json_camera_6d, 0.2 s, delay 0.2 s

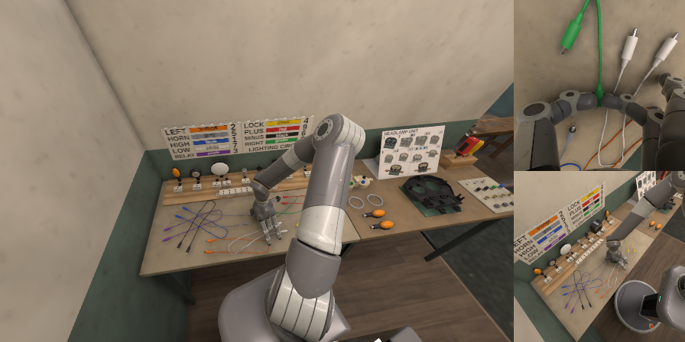R 36 277 976, 6 79 61, 48 52 -71, 4, tips 0 -15 157, 30 97 175, 0 12 159, -30 98 175. Base. Camera 892, 0 -71 -71
{"arm": {"position": [0.036, 0.277, 0.976], "rotation": [0.877, -0.336, 0.344, 0.477, 0.516, -0.712], "gripper": 0.004, "thumb": [0.000, -0.015, 0.157], "index": [0.030, 0.097, 0.175], "middle": [0.000, 0.012, 0.159], "ring": [-0.030, 0.098, 0.175]}, "base": [0.000, 0.000, 0.000]}

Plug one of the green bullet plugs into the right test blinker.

{"arm": {"position": [0.036, 0.285, 0.981], "rotation": [0.879, -0.341, 0.334, 0.474, 0.543, -0.693], "gripper": 0.018, "thumb": [0.000, -0.022, 0.158], "index": [0.030, 0.123, 0.158], "middle": [0.000, 0.020, 0.161], "ring": [-0.030, 0.123, 0.158]}, "base": [0.000, 0.000, 0.000]}
